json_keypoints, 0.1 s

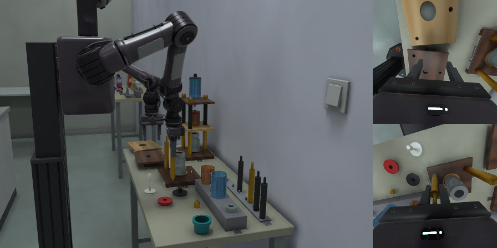R 372 -8 142, 0 0 -100, 13 99 0, 20. L 342 347 112, 0 0 -100, 100 1 0, 61. Base. Camera 56 -1367 602, 26 94 -23, 97 -26 1
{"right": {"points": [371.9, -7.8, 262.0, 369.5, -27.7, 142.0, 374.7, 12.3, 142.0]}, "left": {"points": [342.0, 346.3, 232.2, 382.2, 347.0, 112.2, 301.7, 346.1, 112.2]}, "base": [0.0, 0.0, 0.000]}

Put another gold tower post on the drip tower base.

{"right": {"points": [372.1, -7.3, 256.4, 372.5, -24.6, 136.4, 371.9, 9.9, 136.4]}, "left": {"points": [341.9, 346.2, 232.2, 382.1, 346.9, 112.2, 301.6, 346.0, 112.2]}, "base": [-0.1, -0.1, 0.000]}
